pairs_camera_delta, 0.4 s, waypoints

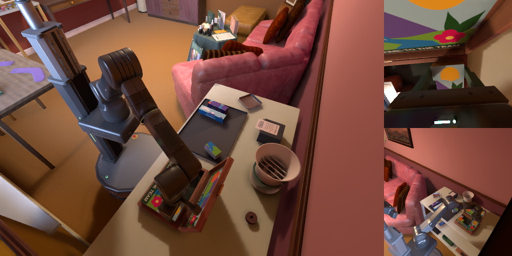R -59 297 678, 0 65 76, -48 66 -57, 78. Base. Camera 768, 0 -65 -76

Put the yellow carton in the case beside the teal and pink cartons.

position x=-1 y=+7 z=+6 grip=-1 | base forward=+0 left=+0 turn_left=+0.0
